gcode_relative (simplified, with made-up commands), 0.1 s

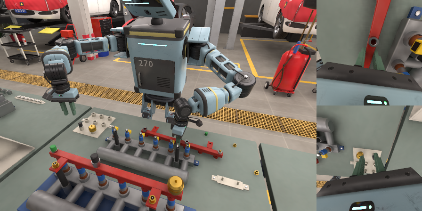R 531 -275 1027, 1 0 -100, 33 -94 1, 28. L 404 247 878, 0 -1 -100, 100 -9 0, 22. Base. Camera 1019 340 1486, -80 -27 -54, -32 95 0

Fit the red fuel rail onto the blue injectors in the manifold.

T2 G91 G1 X0.1 Y0.2 Z4.8 A0.0 B0.0 C0.0 S0.0
